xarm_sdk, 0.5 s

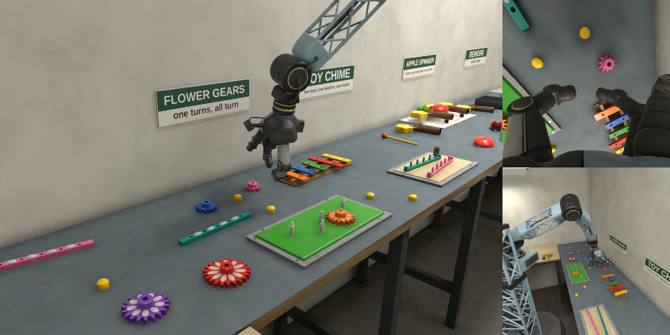R 501 -538 79, 11 -17 -98, 9 -98 19, 32, tips 0 -29 158, 30 122 159, 0 27 160, -30 122 159. Base. Camera 765 534 478, -18 -93 -33, -98 19 0
arm.set_servo_cartesian([501.2, -538.0, 79.3, 169.2, -5.5, 6.6])
arm.set_gripper_position(181)
arm.move_thumb(0.0, -29.2, 158.4)
arm.move_index(30.3, 122.3, 159.2)
arm.move_middle(0.0, 26.6, 159.7)
arm.move_ring(-30.3, 122.3, 159.2)
base.move(0.0, 0.0, 0.0)

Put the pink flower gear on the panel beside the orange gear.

arm.set_servo_cartesian([540.9, -598.3, 50.1, 177.7, -0.2, -8.7])
arm.set_gripper_position(180)
arm.move_thumb(0.0, -29.1, 158.5)
arm.move_index(30.3, 125.0, 156.6)
arm.move_middle(0.0, 26.0, 159.9)
arm.move_ring(-30.3, 125.0, 156.6)
